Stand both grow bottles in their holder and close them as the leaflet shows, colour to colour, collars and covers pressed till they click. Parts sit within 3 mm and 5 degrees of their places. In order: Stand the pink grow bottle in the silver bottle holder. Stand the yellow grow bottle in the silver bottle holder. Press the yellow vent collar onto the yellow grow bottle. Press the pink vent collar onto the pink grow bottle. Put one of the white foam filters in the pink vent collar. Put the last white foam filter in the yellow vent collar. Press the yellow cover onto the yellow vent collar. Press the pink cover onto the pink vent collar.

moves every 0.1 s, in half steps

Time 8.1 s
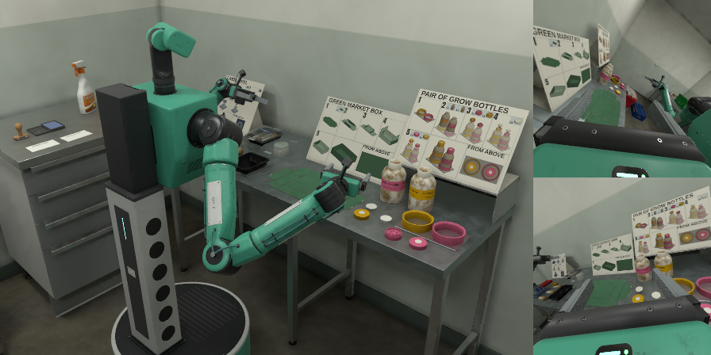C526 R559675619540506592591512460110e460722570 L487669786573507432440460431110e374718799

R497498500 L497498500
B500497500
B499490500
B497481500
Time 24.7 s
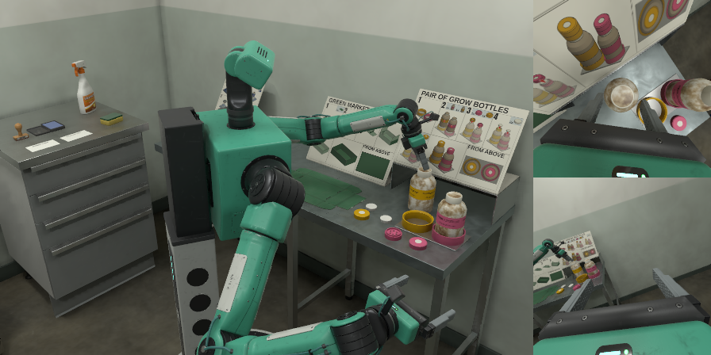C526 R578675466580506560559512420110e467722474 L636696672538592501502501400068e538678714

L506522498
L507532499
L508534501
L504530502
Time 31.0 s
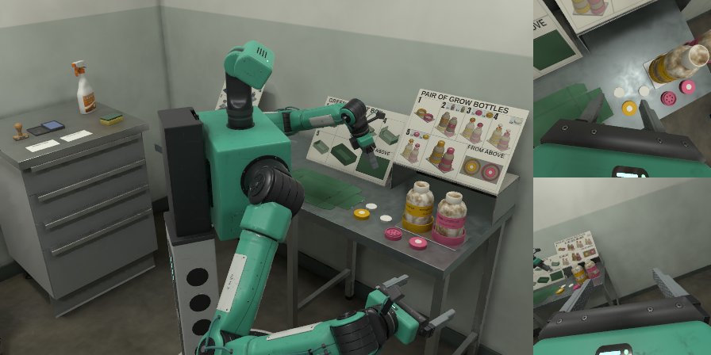C526 R578675466580506560559512420110e467722473 L587695675537592507518500402066e511677738

L419506584500478500500
L421508583501476502504
L422508582501476502500
L422508582500476500500
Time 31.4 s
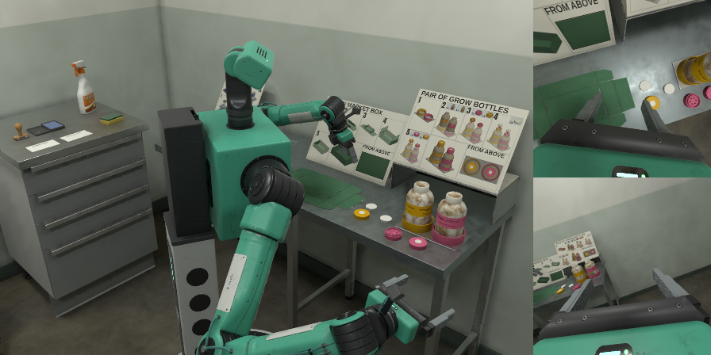C526 R578675466580506560559512420110e467722473 L570697693536592514535501406073e489675748

L423510583500474500500
L423510583500474503503
L423510583500474503500
L423510583500474500500
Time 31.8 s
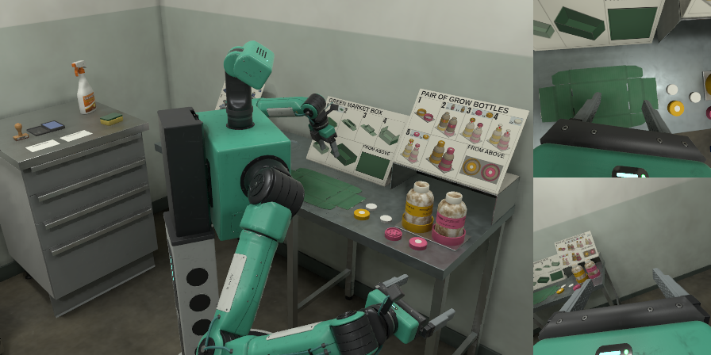C526 R578675467580506560559512420110e467722473 L554699712532593520552500415076e462667754

L422512582500472500500
L424510581500472500500
L425510582500472500500
L423512583500472500500
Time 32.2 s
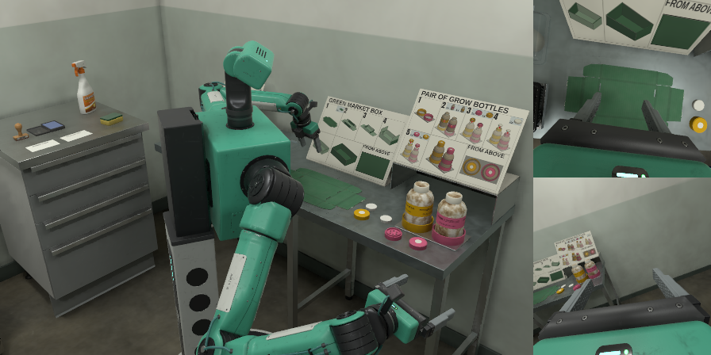C526 R578675467580506560559512420110e467722473 L537702730527593526569500428076e437651752

L423512583502474499500e412422466
L425512582503474500500e422436465
L426510584500472500500e431440463
L425512582500472500500
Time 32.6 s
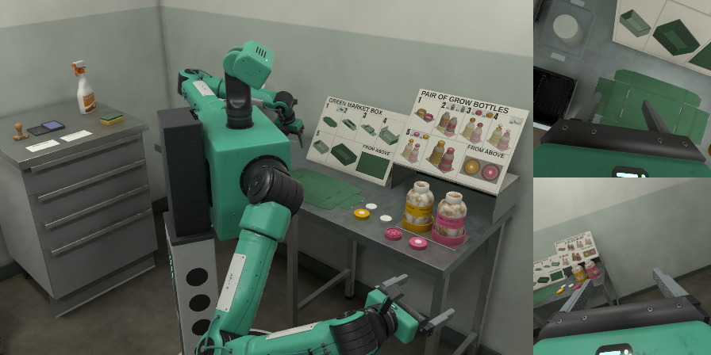C526 R577675467580506560559512420110e467722473 L521705749522592532582500443076e419636744

L423514583501472502500
L425512582501472502500
L425512582500472500500
L426514584500474500500
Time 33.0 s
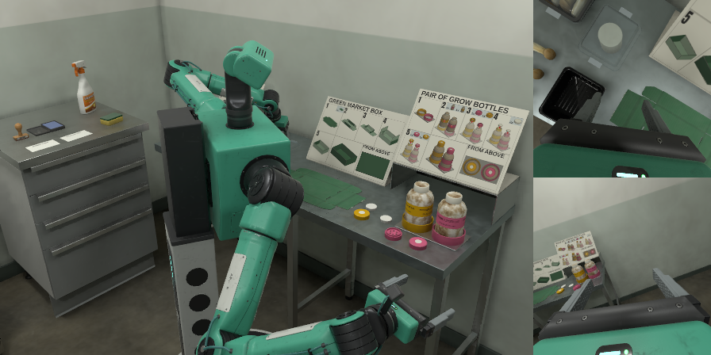C526 R577675467580506560559512420110e467722473 L505708767514592536593500462076e410626737

L426514584500474500500
L425512582500474500500e480488482
L425512582501476502500
L428514582503476500500
